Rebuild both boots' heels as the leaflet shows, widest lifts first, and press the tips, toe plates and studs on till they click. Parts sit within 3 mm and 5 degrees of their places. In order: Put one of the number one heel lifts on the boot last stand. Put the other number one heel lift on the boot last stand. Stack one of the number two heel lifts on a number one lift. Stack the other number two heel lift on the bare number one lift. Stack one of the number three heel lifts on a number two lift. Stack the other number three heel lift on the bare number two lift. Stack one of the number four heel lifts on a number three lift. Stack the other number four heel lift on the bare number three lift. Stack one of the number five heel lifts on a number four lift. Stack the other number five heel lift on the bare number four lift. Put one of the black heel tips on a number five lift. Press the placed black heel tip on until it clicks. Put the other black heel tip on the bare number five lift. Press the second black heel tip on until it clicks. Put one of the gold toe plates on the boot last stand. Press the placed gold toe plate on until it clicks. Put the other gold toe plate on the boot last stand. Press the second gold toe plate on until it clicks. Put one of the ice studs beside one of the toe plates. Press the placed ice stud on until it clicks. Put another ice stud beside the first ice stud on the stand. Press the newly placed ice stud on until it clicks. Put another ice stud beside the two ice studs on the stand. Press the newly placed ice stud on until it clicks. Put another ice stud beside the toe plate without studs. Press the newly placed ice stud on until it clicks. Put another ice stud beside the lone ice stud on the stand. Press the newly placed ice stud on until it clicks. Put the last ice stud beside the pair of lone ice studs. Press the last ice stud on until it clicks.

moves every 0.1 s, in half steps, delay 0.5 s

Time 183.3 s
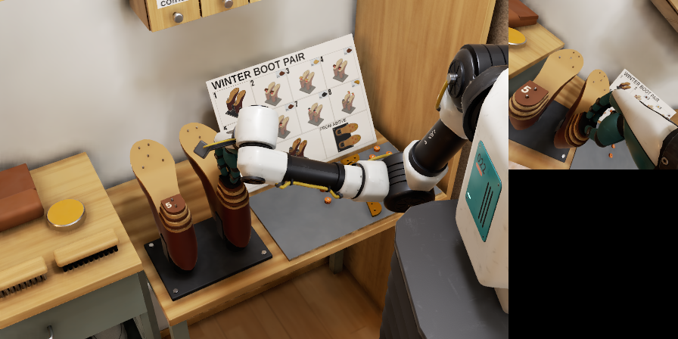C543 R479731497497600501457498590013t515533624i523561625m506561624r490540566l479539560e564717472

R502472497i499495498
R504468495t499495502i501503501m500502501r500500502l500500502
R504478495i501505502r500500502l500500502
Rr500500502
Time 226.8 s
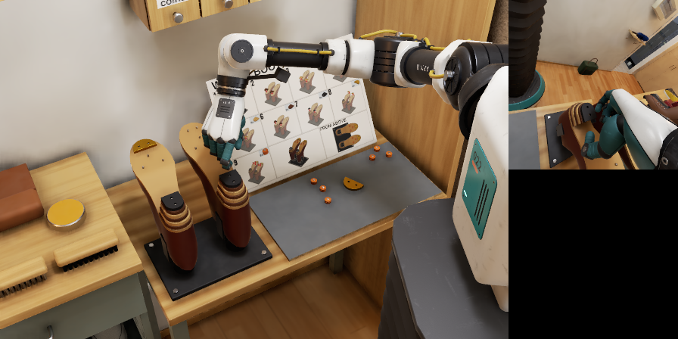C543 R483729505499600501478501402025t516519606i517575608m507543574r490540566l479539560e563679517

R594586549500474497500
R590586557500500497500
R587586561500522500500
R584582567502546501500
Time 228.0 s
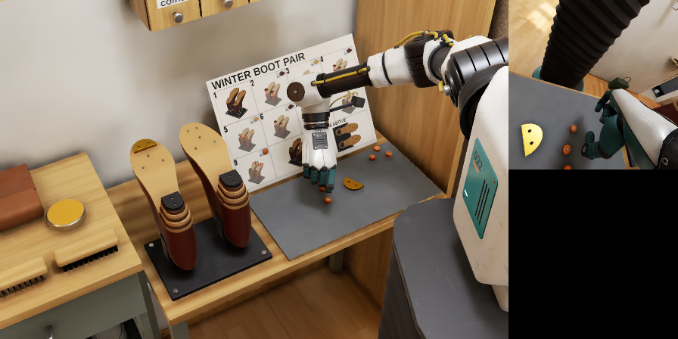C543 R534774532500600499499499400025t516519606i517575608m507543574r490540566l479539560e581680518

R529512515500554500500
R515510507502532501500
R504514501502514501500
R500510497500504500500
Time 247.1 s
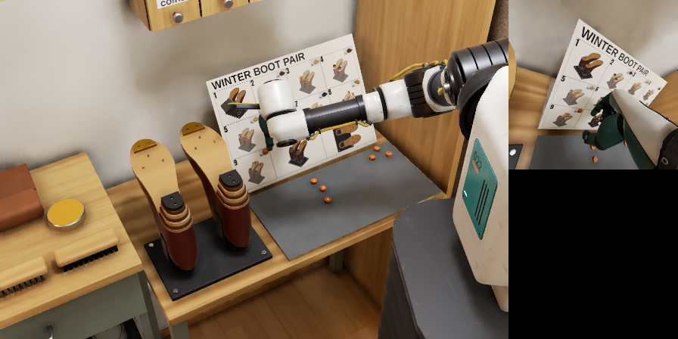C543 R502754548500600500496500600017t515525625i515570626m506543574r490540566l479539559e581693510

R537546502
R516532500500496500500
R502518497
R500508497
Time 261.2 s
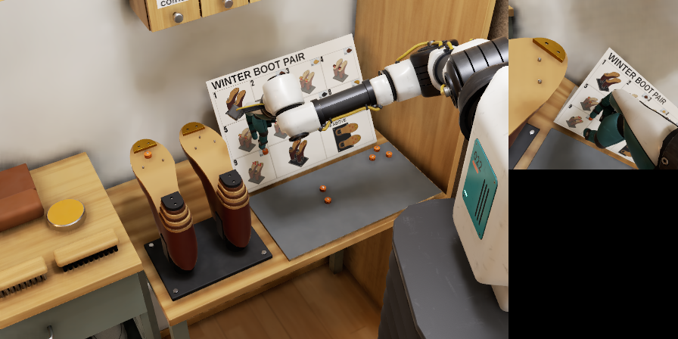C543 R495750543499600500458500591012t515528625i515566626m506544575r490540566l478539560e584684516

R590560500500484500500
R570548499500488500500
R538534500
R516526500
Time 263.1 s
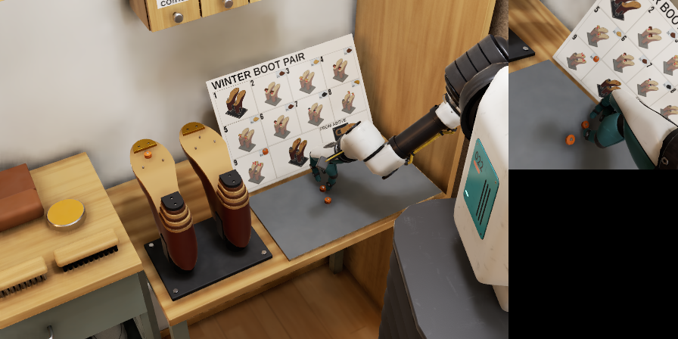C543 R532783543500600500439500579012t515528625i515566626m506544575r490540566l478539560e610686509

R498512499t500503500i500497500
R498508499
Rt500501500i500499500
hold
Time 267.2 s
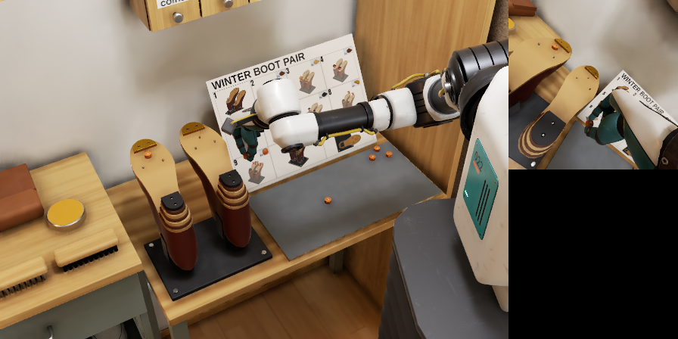C543 R482730514500600499442500581003t515534625i515560626m507544568r490541560l479540554e571702500

R423504497
R460516499503504502500
R486520502
R502518501
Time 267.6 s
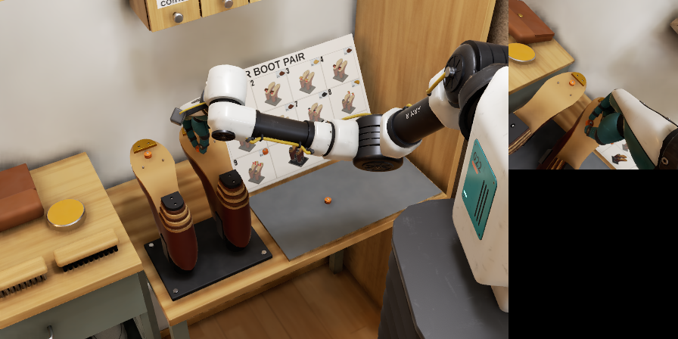C543 R456725513501600499437501578003t515534625i515560626m507544568r490541560l479540554e542705481

R504510501
R503502500
hold
hold
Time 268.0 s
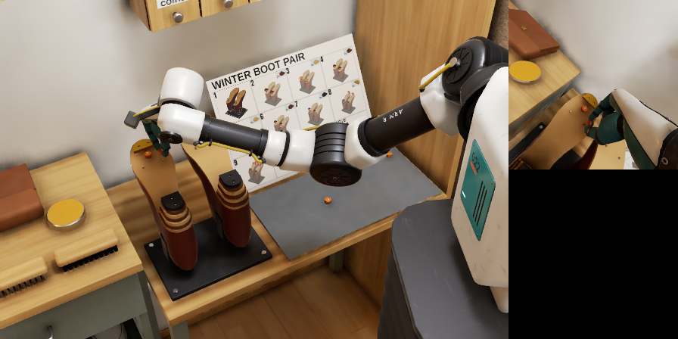C543 R441726512501600499438501579003t515534625i515560626m507544568r490541560l479540554e532701474

hold
hold
hold
hold
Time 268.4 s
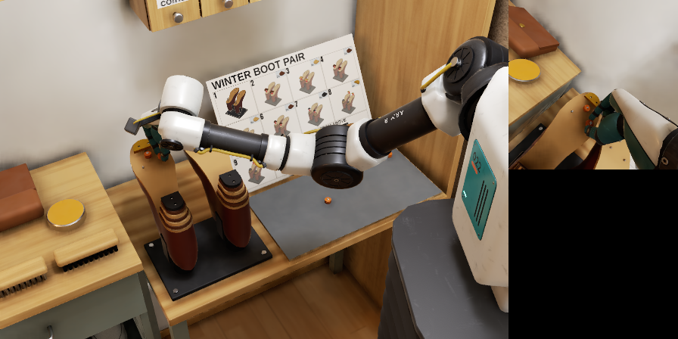C543 R441729512500600500439500579003t515534625i515560626m507544568r490541560l479540554e532702473

R506496499
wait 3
R502498497
R502500497
R502502497
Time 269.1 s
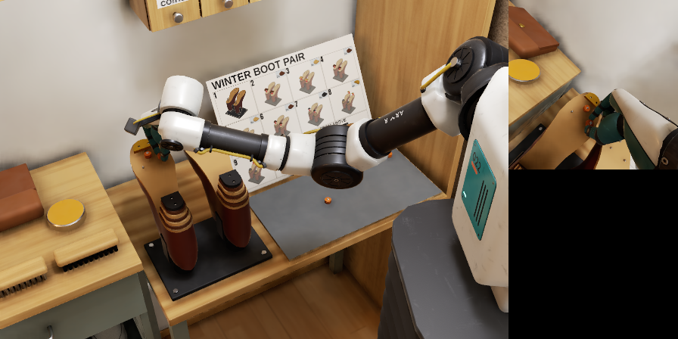C543 R441729512500600500439500579003t515534625i515560626m507544568r490541560l479540554e532702473

R501504498
R501506498
R502506497
R504502498
hold
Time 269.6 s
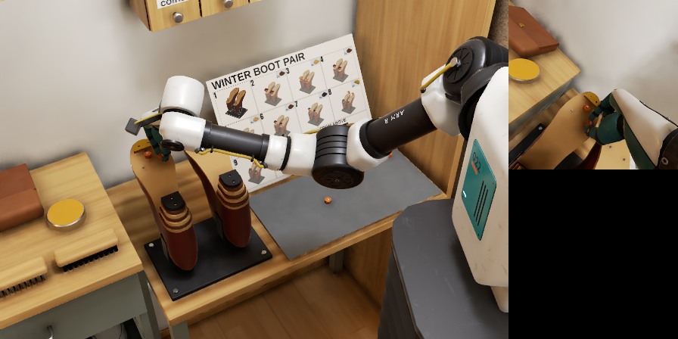C543 R442729512500600500439500579003t515534625i515560626m507544568r490541560l479540554e533702473

hold
R501492498
R501486498
R502480497
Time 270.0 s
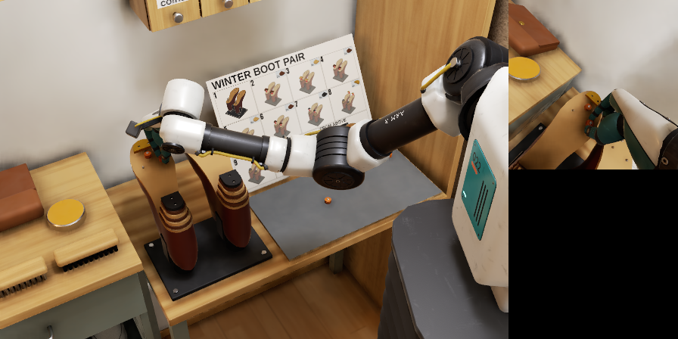C543 R442731512500600500439500579003t515534625i515560626m507544568r490541560l479540554e533703473

R502482497
hold
hold
hold
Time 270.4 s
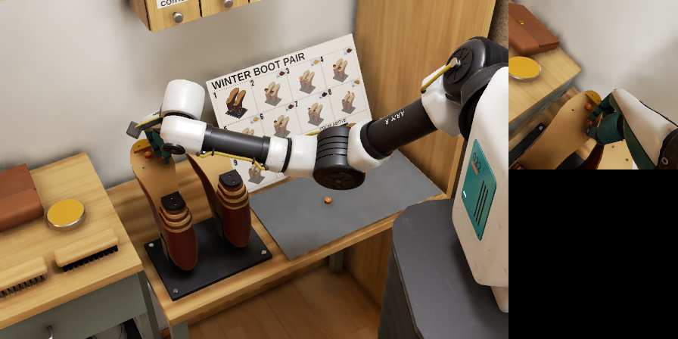C543 R442731512500600500439500579004t515534625i515560626m507544568r490541560l479540554e533703473

R503500500
R502504501
R503506500
R501504498
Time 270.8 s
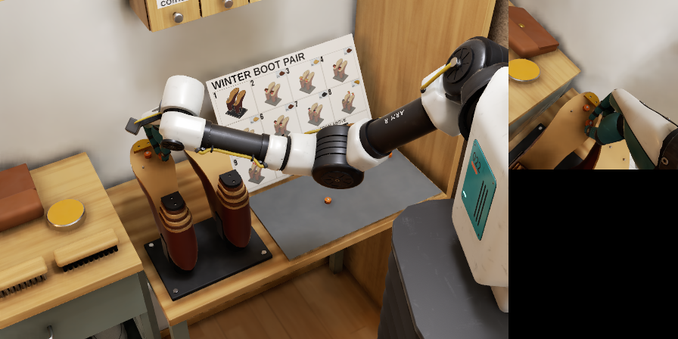C543 R442729512500600500439500579004t515534625i515560626m507544568r490541560l479540554e533702474

R502504497
R502504497
R502504497
hold
R503498500
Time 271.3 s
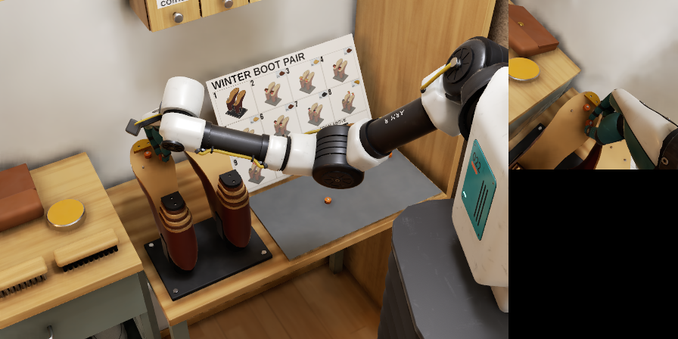C543 R442730513500600500439500579004t515534625i515560626m507544568r490541560l479540554e533702474

hold
hold
Rt500504499i501496499
Rt499500500i500501500
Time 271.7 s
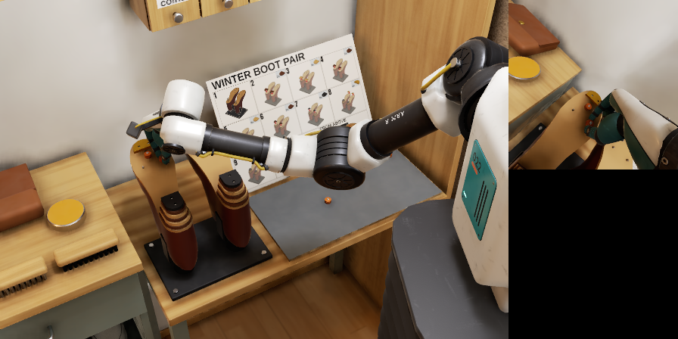C543 R442731512500600500439500579004t515533625i515560626m507544568r490541560l479540554e533703473

Rt500498500i500502500
Rt500496500i499504500
Rt500494499i499507499m500500502r500500502l500500501
Rl500499502
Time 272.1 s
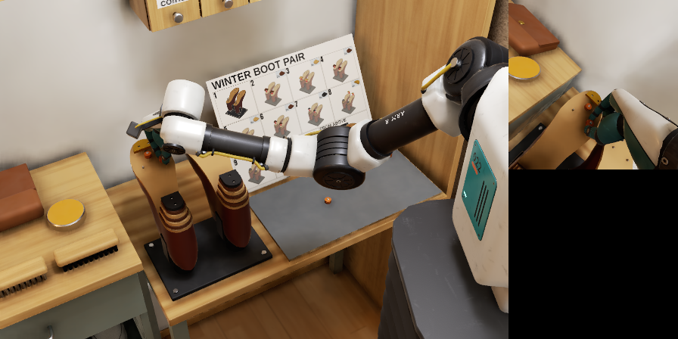C543 R442731513500600500439500579004t515533625i515560626m507544568r490541560l479540554e533702473

Rt500498499i499506499l500498503
Rt500501500i500502500m500500502r500500502l500499503
R502490497i500499500
R502480497i500498500m500500502r499500502l500500502
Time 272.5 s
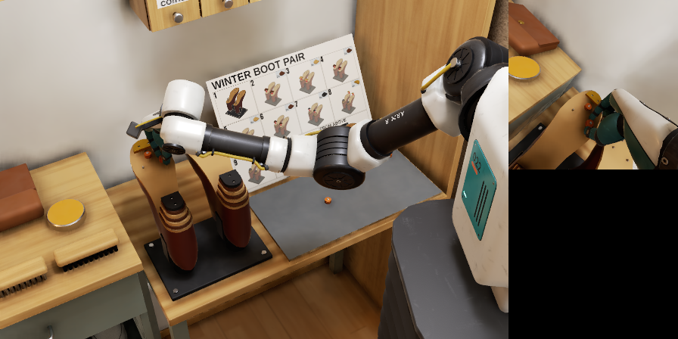C543 R442731513500600500439500579007t515531625i516561626m507544568r490541560l479540554e533702473

R501476498m499500502r499500502
R501482498
R502490497i500499500m500500502r500500502
hold
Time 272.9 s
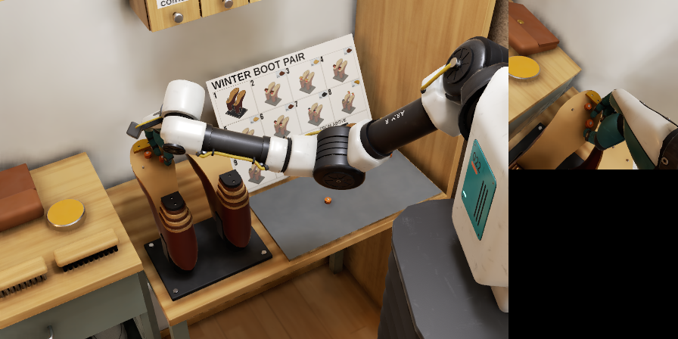C543 R442732513500600500439500579014t515527624i515568625m507544570r491541562l479539557e533703473

hold
Rt500505500i500496500m500500501
Ri500496500
Rt500505500i500496500
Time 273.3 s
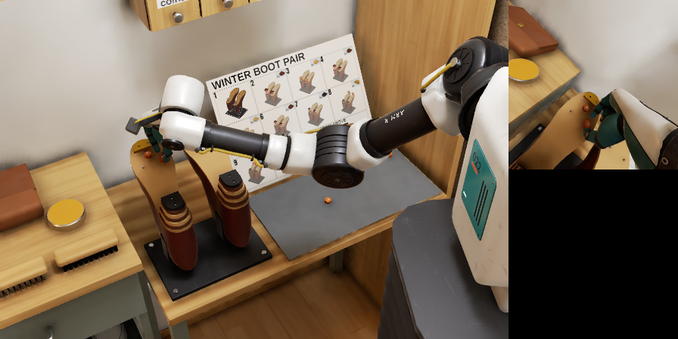C543 R442729513500600500439500579012t515528624i515566625m506544572r490541565l478539559e533702474

Rt500505500i501495500
Rt500505500i501495500
Ri501495500
Rt500504499i500496499
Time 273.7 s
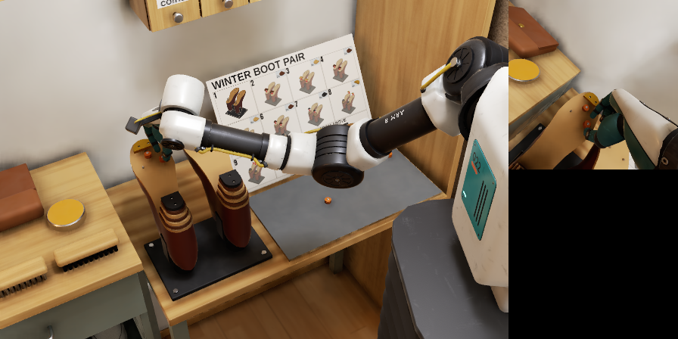C543 R442729513500600500439500579009t515530625i515564625m507544574r490541566l478539559e533702474

Rt501512496i502488496m500500498r500500498l501501498
Rt500504499i500496499m500499500r500499500l501500500
R501504498t501509497i501492497m500500498r500500498l501501498
R501514498t500501500i500501500m500500497r500500497l501500497
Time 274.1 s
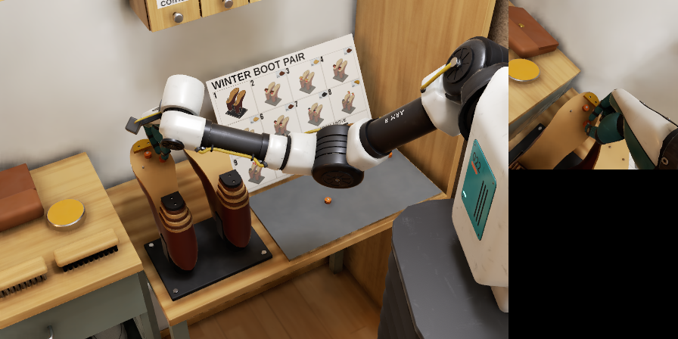C543 R442729513500600500439500579000t515536625i516558625m507544574r490541566l478539559e533702474

R502522497t500497501i500503501m500500501r500500501l500500501
R504532498t500496501i499504502r500500502l500500502
R503538500t500499500i499502501
R503542500t501504499i501495498m500500499r500500499l500500499
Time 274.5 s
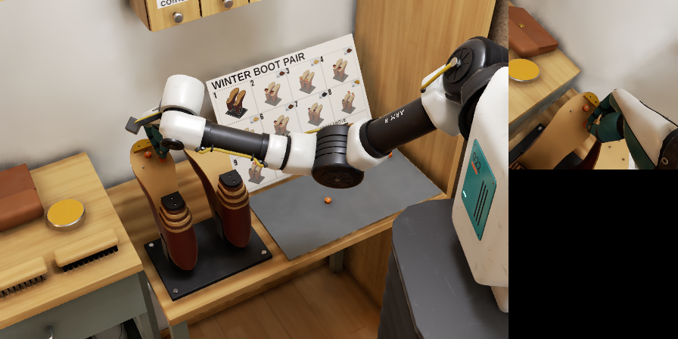C543 R442729513500600500439500579000t515541623i517553624m507543573r490540565l479539559e533702474

Rt501506499i501492497m500500497r500500497l501500497
R502538501
R502526501t502509497i502490496m500500497r500500497l501501497
R503508502t502508498i502491497m500500497r500500497
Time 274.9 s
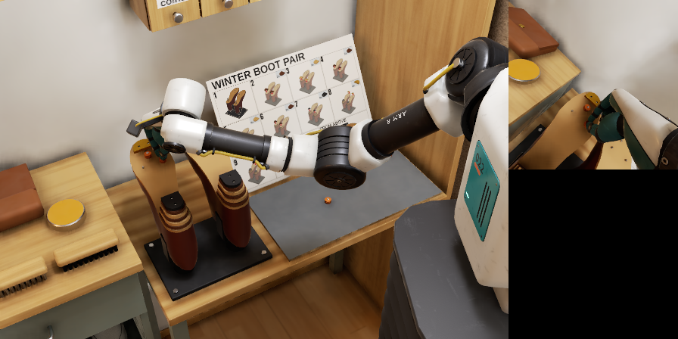C543 R442730512498600501439498579000t515541623i516556625m507543574r490540566l479539559e533702473

R503490502t501506498i501493497m500500497l500500498
R503472500t501505499i501494498m500500497r500500497l500500498
R502466497t500503499i500497499m500500497l500500498
R502470494t500495501i499503501m500500506r500500505l500499504
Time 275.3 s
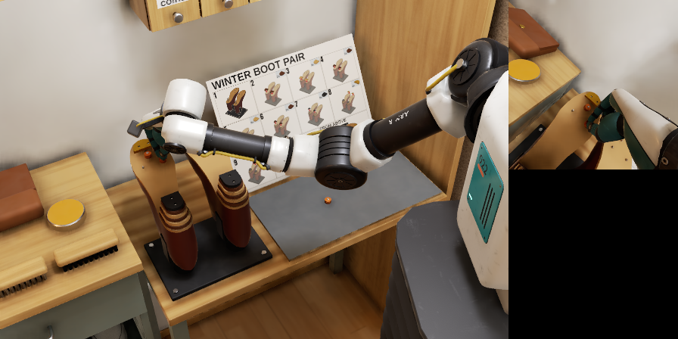C543 R442730512498600500439499579000t514542623i516555625m507543571r490540563l479540556e532702473

R504482495l500499505
hold
Rl500500503
Rr500500501
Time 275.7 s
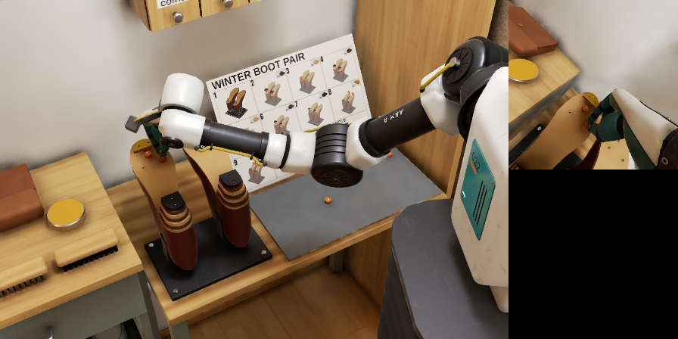C543 R442727513500600500439500579000t515542623i517553624m507544568r490540560l479540554e533702474

hold
R510490497500504500500t500490500i499510500
R524482499500508500500
R550480504500518500500
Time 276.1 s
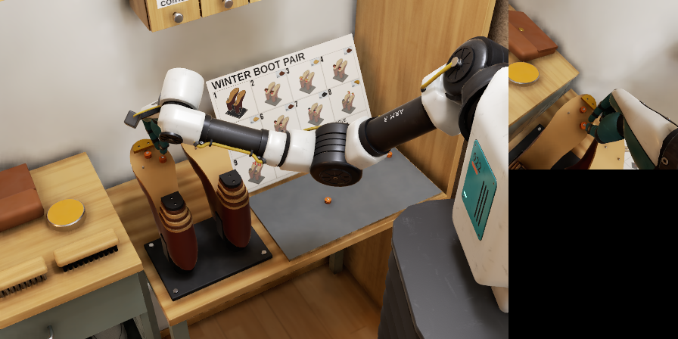C543 R442725513500600500439500579000t515538624i516556625m507544574r490540565l478539559e532701474

R581482511500528500500
R606492515500538500500
R620500519500542500500
R627514520500540497500
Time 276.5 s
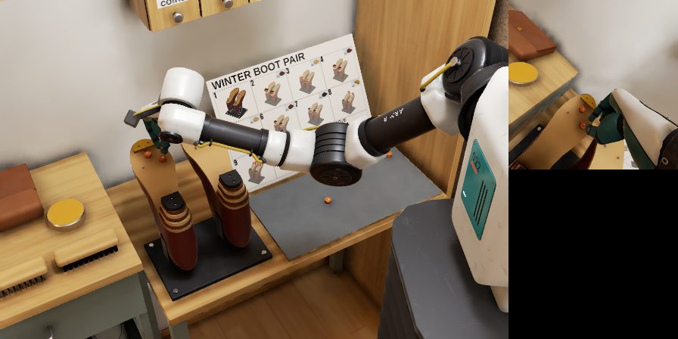C543 R443724513500600500440500580003t515534624i516560625m507544574r490540566l478539560e532701474

R628528523500536497500
R619546524498530499500
R614564524498522499500
R602578523500512497500
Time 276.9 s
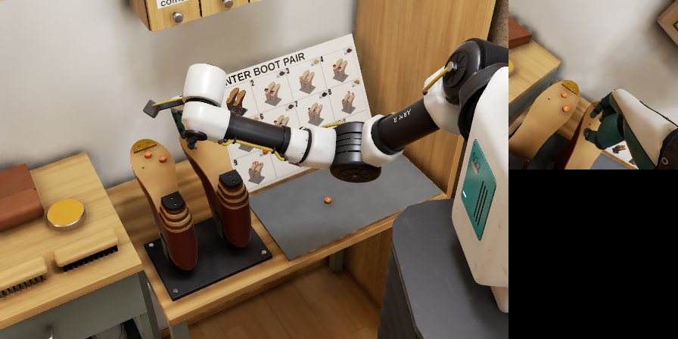C543 R462722516499600500461499592012t515528624i515566625m507544574r490540566l478539560e546706483

R592588522
R586594520500500500500
R585598519
R586594517500502500500
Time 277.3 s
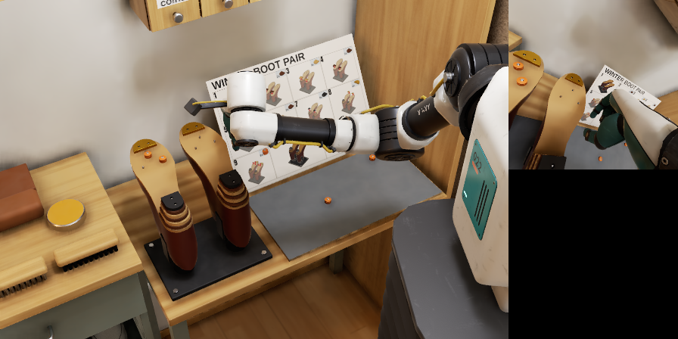C543 R484730521499600500480500598012t515528624i515566625m507544574r490540566l478539560e563706493

R589592517500504500500
R593588518500508500500
R596584518500512500500
R588576514500512500500
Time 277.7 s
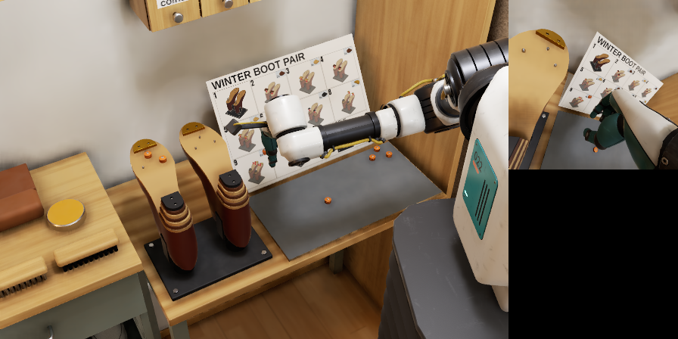C543 R504751526500600500483500599012t515528624i515566625m507544574r490540566l478539560e590697506

R577566510500512500500
R555554505500510500500
R529542502
R508528499
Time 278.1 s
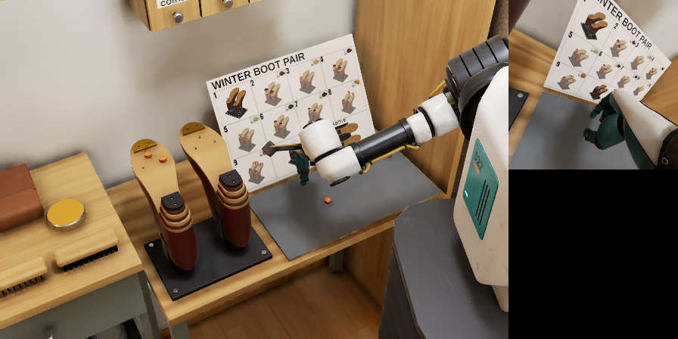C543 R523769530500600500488500599012t515528624i515566625m507544574r490540566l478539560e603694504

R498514499501502498500
hold
R498498499
hold
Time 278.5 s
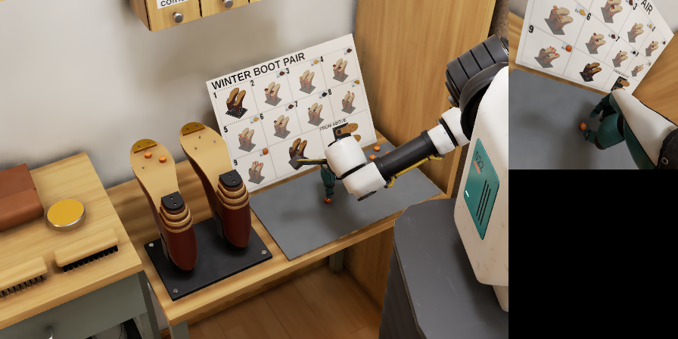C543 R535780532500600500495500600012t515528624i515566625m507544574r490540566l478539560e609696501

hold
hold
hold
hold
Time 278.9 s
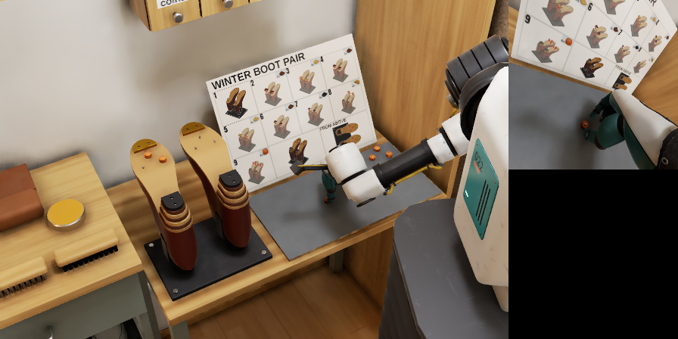C543 R535783532500600500496500600012t515528624i515566625m507544574r490540566l478539560e609699497

R495498496
R494498498
R494498498
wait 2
R500504497
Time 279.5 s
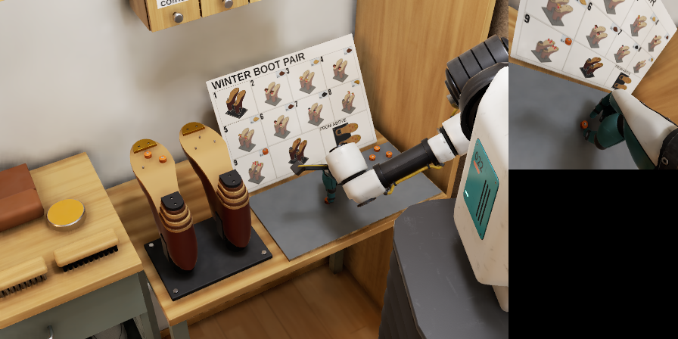C543 R535783532500600500496500600012t515528624i515566625m507544574r490540566l478539560e609699497

R500512497
R498516496
R497518498t500501500i500499500
R498514499t500505499i500496499m500500499r500500499l501500499
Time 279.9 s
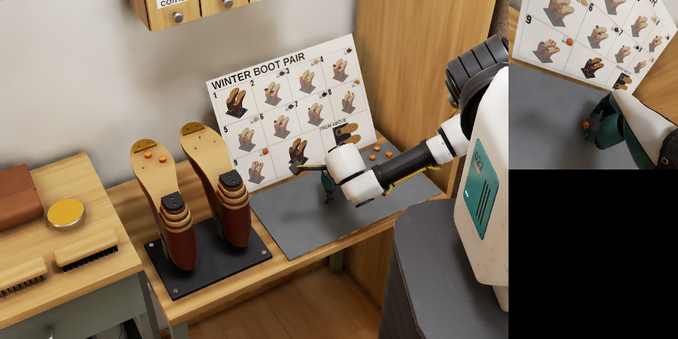C543 R535783532500600500496500600012t515528624i515566625m507544574r490540566l478539560e608700497

R498508499t500503500i500497500m499500500r500500501l501500500
Rt500503499i500497499m500500499r500500499l500500499
Rt501504499i501497499m500500497r500500497l500500498
Rt501504499i501496499
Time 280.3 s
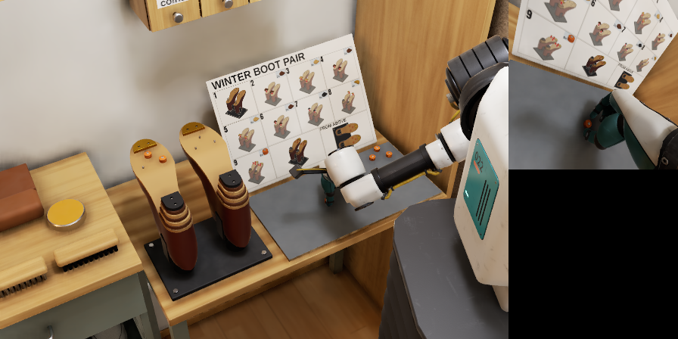C543 R535786532500600500496500600012t515528624i515566625m507544574r490540566l478539560e608702495

Rm500500497r500500497l501500497
R498500499500500500500m500500497r500500497
R500502500m500500497l500501498
R500504500t501503500m500500497r500501498l500501498
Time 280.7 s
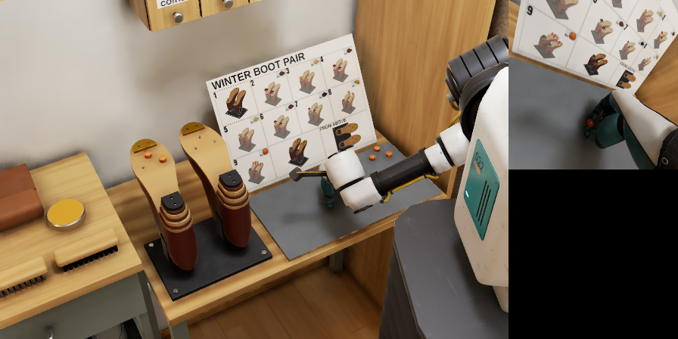C543 R535788532500600500496500600008t515530624i515563625m506544573r490540566l479539559e607703493

R501498498
R500490497l500501499
R498482499t501504500r499501499
R498476499t500503499i500498499
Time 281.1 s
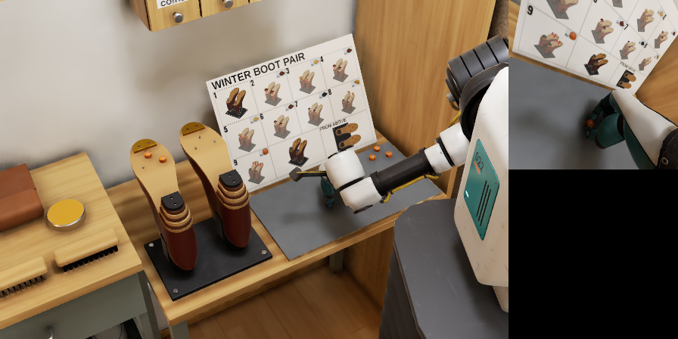C543 R534788532500600500495500600006t515531623i516560624m507544569r490540561l479539556e607703493

R500480497t500503499
R500486497i500497499
Ri500497500
hold
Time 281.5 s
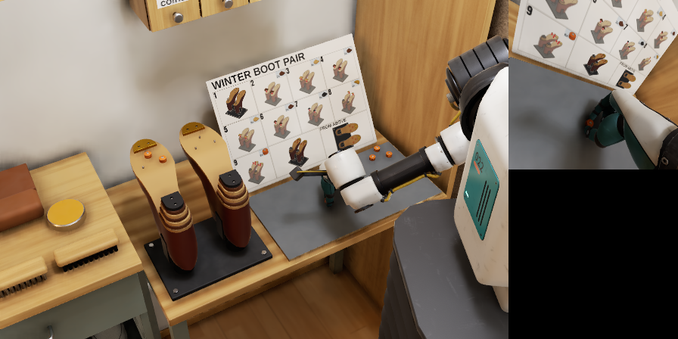C543 R534787532500600500496500600005t515532624i516561624m507544567r490541560l479541554e607702494

R498496499
hold
Ri501496499
R491488495
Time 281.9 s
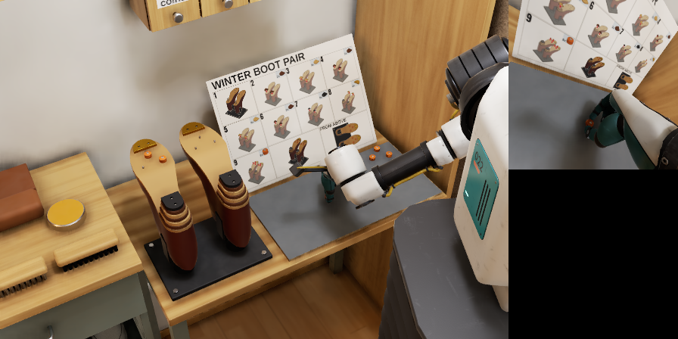C543 R535784532500600500496500600004t515533624i516561624m507544567r490541559l478541554e608700496

R479470491
R458448482
R437426473500502500500t500503499
R422410466500504500500
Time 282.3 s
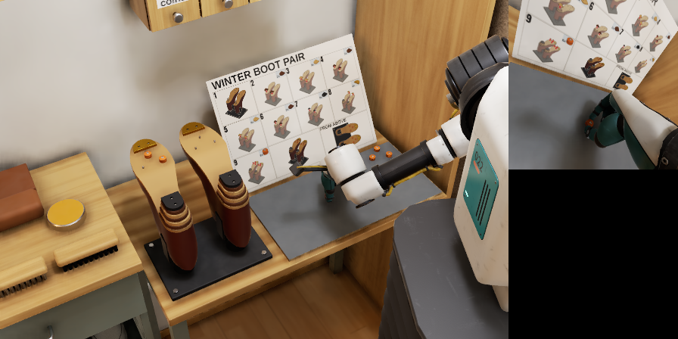C543 R535784532500600500496500600004t515533624i516561625m507544567r490541559l478541554e608700496

R415402465500506500500
R416398464498506499500
R416396464498506499500
R417396467
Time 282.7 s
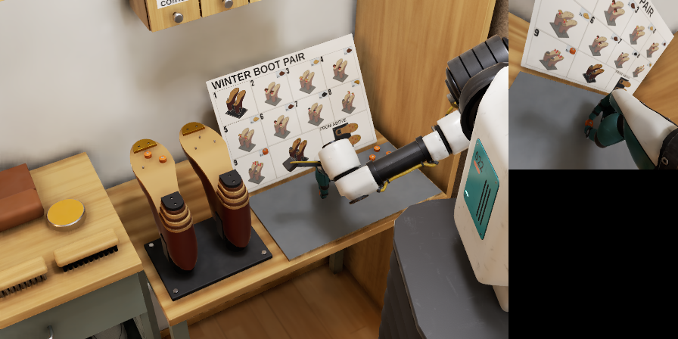C543 R529777530500600500496500600004t515533624i516560625m507544567r490541559l478541554e607699498

R415398468501502498500
R411402470501498498500
R402408473500492500500
R392422475500482500500
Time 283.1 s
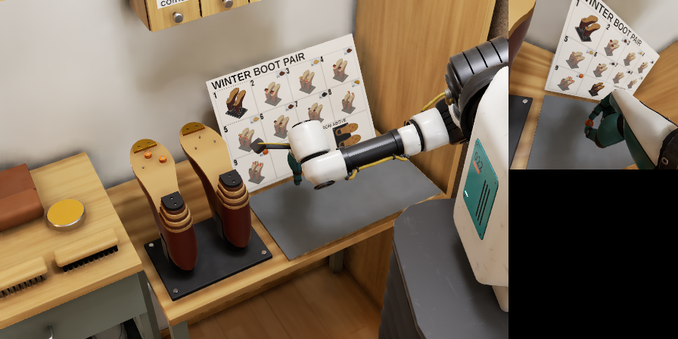C543 R513758523499600500500500600004t515533623i516560625m507544567r490541559l478541554e596701500

R384438479500472500500
R375454480500466500500
R373468480502462501500
R370478480502458501500
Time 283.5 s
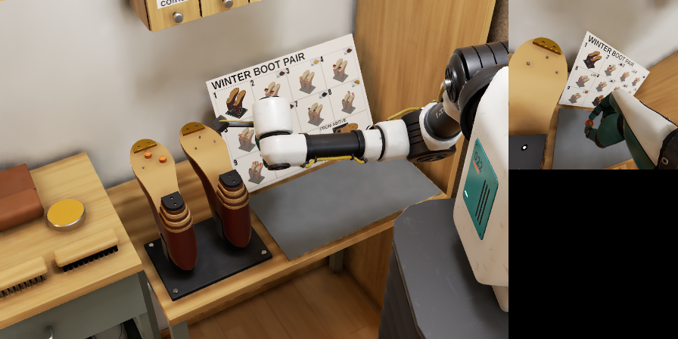C543 R496738517500600500500500600004t515533623i516560625m507544567r490541559l478541554e578708494

R370486480502456501500
R371492482500458503500
R378496482500460503500
R397500484502466504500
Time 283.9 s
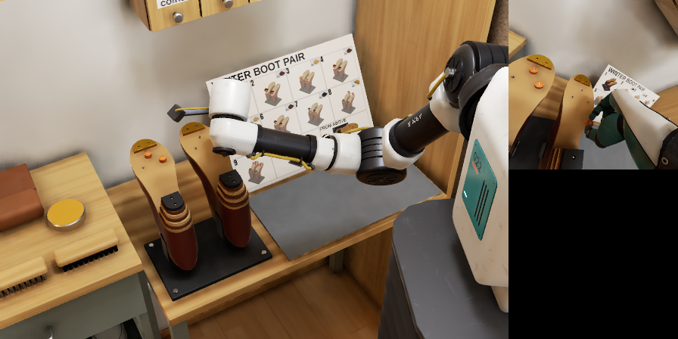C543 R472727513501600499480501598004t515533623i516560625m507544567r490541559l478541554e553710482

R426504487502474504500
R456512491500484503500
R481520495
R498520499
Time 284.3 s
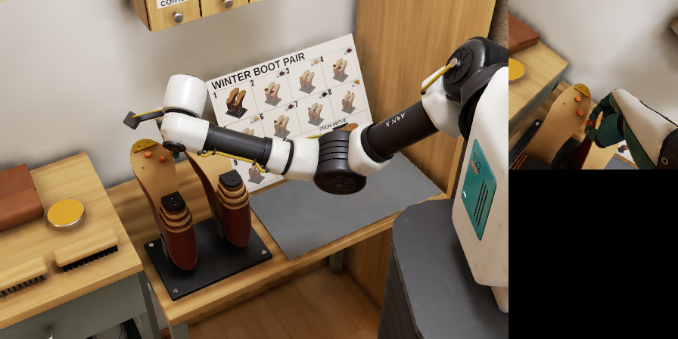C543 R446724509501600499453501588004t515533623i516560625m507544567r490541559l478541554e533704471

R503512500
hold
R501500498502500501500
hold
